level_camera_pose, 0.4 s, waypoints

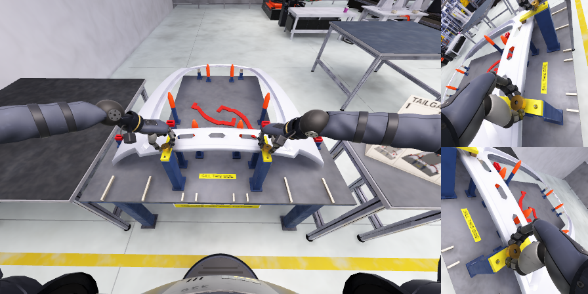R 178 481 400, -1 100 0, -55 0 84, 24, tips 14 25 124, 24 62 125, 6 66 125, -10 43 56, -22 42 51. L -218 481 408, 0 100 -1, -83 -1 -56, 25, tips 16 -26 124, 25 -66 126, 6 -65 125, -10 -43 56, -22 -42 51. Base. Head 0 50. Camera 773, 0 77 64, 100 0 0
R545620350499600500445500584024t500500500i500500500m500500500r500500500l500500500 L446620352500600499417499444025t500500500i500500500m500500500r500500500l500500500 B500500500 E500500

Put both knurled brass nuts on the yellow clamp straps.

R544620351500600500503500600010t504524493i498491497m500489496l501499501 L445620352499600499400499502010t500477493i498512497m500510496r499500500
